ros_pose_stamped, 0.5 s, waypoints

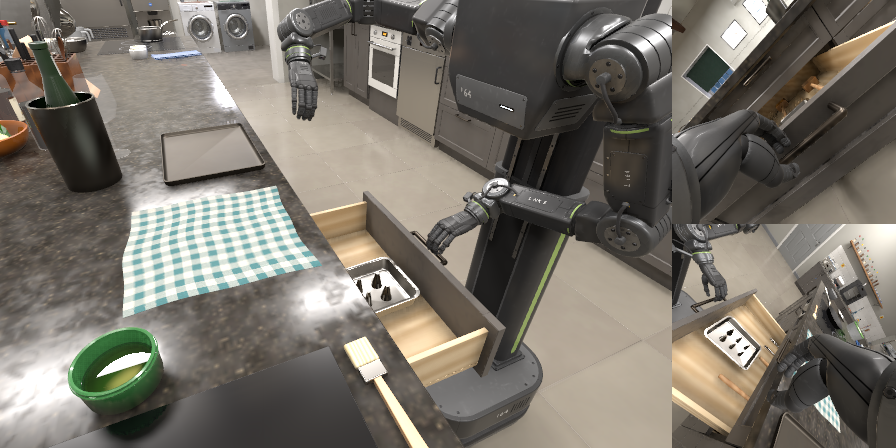R 413 -294 1028, 17 0 -98, 0 100 0, 26, tips 13 20 104, 18 59 105, 3 59 105, -10 59 102, -23 61 92. L 158 -25 719, 36 0 -93, -93 1 -36, 23, tips 13 -23 104, 18 -60 105, 3 -59 105, -11 -60 102, -23 -61 91. Camera 692 565 1319, -32 -76 -57, -92 39 -1
right_pose: {position: {x: 0.4133, y: -0.2942, z: 1.0276}, orientation: {x: 0.000, y: 0.996, z: 0.000, w: 0.087}}
right_gripper: {position: 0.0264}
right_thumb: {thumb_x: 0.0126, thumb_y: 0.0199, thumb_z: 0.1043}
right_index: {index_x: 0.0176, index_y: 0.0587, index_z: 0.1054}
right_middle: {middle_x: 0.0034, middle_y: 0.0591, middle_z: 0.1047}
right_ring: {ring_x: -0.0105, ring_y: 0.0589, ring_z: 0.1023}
right_little: {little_x: -0.0233, little_y: 0.0608, little_z: 0.0919}
left_pose: {position: {x: 0.1577, y: -0.0246, z: 0.7188}, orientation: {x: -0.691, y: 0.699, z: -0.129, w: 0.130}}
left_gripper: {position: 0.0235}
left_thumb: {thumb_x: 0.0129, thumb_y: -0.0230, thumb_z: 0.1039}
left_index: {index_x: 0.0177, index_y: -0.0596, index_z: 0.1047}
left_middle: {middle_x: 0.0035, middle_y: -0.0586, middle_z: 0.1045}
left_ring: {ring_x: -0.0108, ring_y: -0.0605, ring_z: 0.1016}
left_little: {little_x: -0.0230, little_y: -0.0606, little_z: 0.0914}

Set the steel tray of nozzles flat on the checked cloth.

right_pose: {position: {x: 0.4119, y: -0.2932, z: 1.0274}, orientation: {x: 0.000, y: 0.996, z: 0.000, w: 0.087}}
right_gripper: {position: 0.0262}
right_thumb: {thumb_x: 0.0127, thumb_y: 0.0197, thumb_z: 0.1044}
right_index: {index_x: 0.0176, index_y: 0.0580, index_z: 0.1054}
right_middle: {middle_x: 0.0034, middle_y: 0.0592, middle_z: 0.1047}
right_little: {little_x: -0.0232, little_y: 0.0614, little_z: 0.0919}
left_pose: {position: {x: 0.1613, y: -0.0163, z: 0.7396}, orientation: {x: -0.670, y: 0.720, z: -0.124, w: 0.133}}
left_gripper: {position: 0.0270}
left_thumb: {thumb_x: 0.0130, thumb_y: -0.0188, thumb_z: 0.1042}
left_index: {index_x: 0.0175, index_y: -0.0593, index_z: 0.1052}
left_middle: {middle_x: 0.0035, middle_y: -0.0588, middle_z: 0.1049}
left_ring: {ring_x: -0.0108, ring_y: -0.0599, ring_z: 0.1021}
left_little: {little_x: -0.0230, little_y: -0.0612, little_z: 0.0914}
